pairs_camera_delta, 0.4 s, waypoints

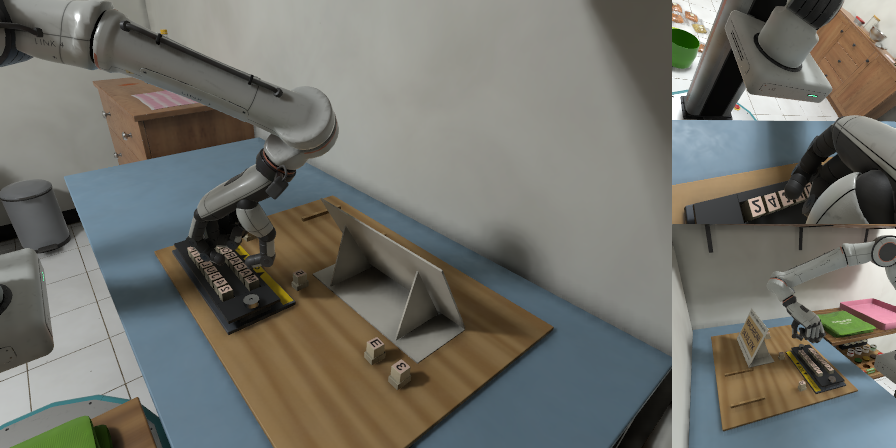R -178 75 718, 0 87 50, -99 -8 15, 21, tips 24 37 155, 24 96 157, 9 62 105, -14 57 94, -30 55 85. Base. Camera 511, 0 -87 -49

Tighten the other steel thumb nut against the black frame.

position x=-40 y=-26 z=+45 rotation rx=-0.6 ry=-25.0 rz=-13.8 grip=+1 thumb thumb_x=+0 thumb_y=+0 thumb_z=+0 index index_x=+0 index_y=+0 index_z=+0 middle middle_x=+0 middle_y=+0 middle_z=-1 ring ring_x=+0 ring_y=+0 ring_z=+0 little little_x=+0 little_y=+0 little_z=+0 | base forward=+0 left=+0 turn_left=+0.0
